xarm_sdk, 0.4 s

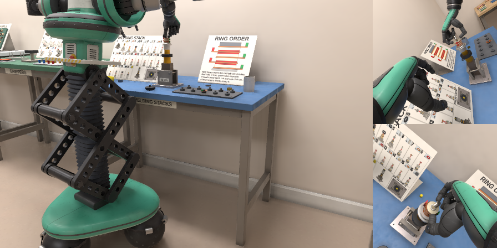R 472 -50 1004, -3 16 -99, 94 35 3, 19, tips 17 23 107, 17 71 108, 7 44 74, -10 40 64, -21 39 58. L 455 217 1040, 21 -37 -91, -46 78 -42, 47, tips 15 -4 125, 15 -90 125, 7 -43 74, -10 -40 66, -22 -39 60. Base. Camera -790 -1147 1049, 76 58 -30, 61 -79 -1
right.set_servo_cartesian([471.5, -50.2, 1003.5, 178.5, -9.1, 110.8])
right.set_gripper_position(170)
right.move_thumb(17.0, 22.9, 106.5)
right.move_index(16.8, 70.7, 107.9)
right.move_middle(6.5, 43.6, 73.6)
right.move_ring(-9.6, 39.9, 64.4)
right.move_little(-21.0, 38.8, 58.1)
left.set_servo_cartesian([454.8, 216.5, 1039.5, -154.9, -0.5, -150.0])
left.set_gripper_position(421)
left.move_thumb(15.0, -3.9, 124.5)
left.move_index(14.9, -89.6, 125.1)
left.move_middle(6.5, -43.1, 73.8)
left.move_ring(-10.1, -40.3, 65.9)
left.move_little(-21.7, -39.1, 59.7)
base.move(0.0, 0.0, 0.0)

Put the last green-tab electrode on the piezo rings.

right.set_servo_cartesian([471.7, -50.1, 1016.2, 178.5, -9.1, 110.8])
right.set_gripper_position(168)
right.move_thumb(16.8, 23.6, 106.6)
right.move_index(16.7, 69.9, 107.9)
right.move_middle(6.5, 43.7, 73.9)
right.move_ring(-9.6, 39.9, 66.1)
right.move_little(-21.1, 38.9, 58.8)
left.set_servo_cartesian([454.8, 216.6, 1039.5, -154.9, -0.5, -150.0])
left.set_gripper_position(423)
left.move_thumb(15.1, -3.6, 124.5)
left.move_index(14.9, -89.8, 125.1)
left.move_middle(6.5, -43.1, 73.7)
left.move_ring(-10.1, -40.4, 66.0)
left.move_little(-21.0, -39.0, 59.2)
base.move(0.0, 0.1, 0.0)
